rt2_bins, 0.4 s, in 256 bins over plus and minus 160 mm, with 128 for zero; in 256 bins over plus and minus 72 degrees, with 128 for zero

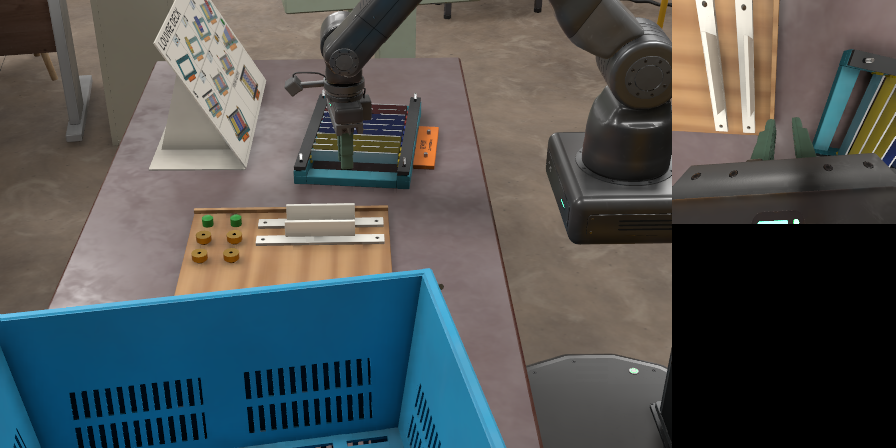R 537 -59 105, 0 -1 -100, 16 -99 1, 20. Base. Camera 516 1531 951, 2 -85 -53, -100 -1 -2

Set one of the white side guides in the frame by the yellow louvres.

0 144 167 111 127 128 115 208 128 128 128
